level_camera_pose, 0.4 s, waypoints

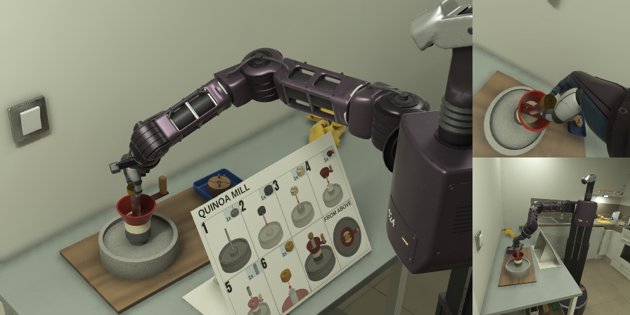R -217 979 1303, 0 100 -1, -46 1 89, 14, tips 12 21 104, 12 58 105, 5 38 53, -8 34 48, -18 33 43. Base. Camera 1175, 0 57 82, 100 -1 0
R446745576500600499454501589014t500500500i500500500m500500500r500500500l500500500 B500500500

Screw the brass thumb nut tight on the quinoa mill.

R446745576500600499496501600015t499498500i500502500m500500501r500499500
